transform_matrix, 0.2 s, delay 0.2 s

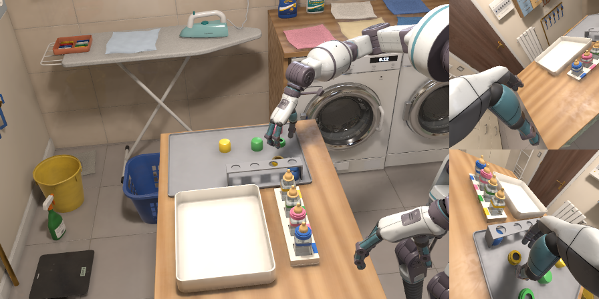R 446 -465 110, -1 1 -100, 94 34 0, 60, tips 21 17 153, 30 98 154, 6 98 155. L 599 353 352, 1 0 -100, -87 50 -1, 119, tips 21 14 152, 30 -130 154, 6 -130 154. Base. Camera 1194 942 1268, -27 -75 -60, -92 38 -6
right matrix: -0.345 0.939 -0.005 0.446 0.939 0.345 0.006 -0.465 0.007 -0.003 -1.000 0.110; gripper: 0.060; thumb: 0.021 0.017 0.153; index: 0.030 0.098 0.154; middle: 0.006 0.098 0.155
left matrix: -0.498 -0.867 0.008 0.599 -0.867 0.498 0.002 0.353 -0.006 -0.006 -1.000 0.352; gripper: 0.119; thumb: 0.021 0.014 0.152; index: 0.030 -0.130 0.154; middle: 0.006 -0.130 0.154
base: 0.000 0.000 0.000

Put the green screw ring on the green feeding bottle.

right matrix: -0.485 0.874 -0.010 0.414 0.875 0.485 -0.002 -0.550 0.003 -0.010 -1.000 0.072; gripper: 0.061; thumb: 0.021 0.017 0.154; index: 0.030 0.098 0.155
left matrix: -0.498 -0.867 0.006 0.599 -0.867 0.498 0.004 0.353 -0.007 -0.003 -1.000 0.352
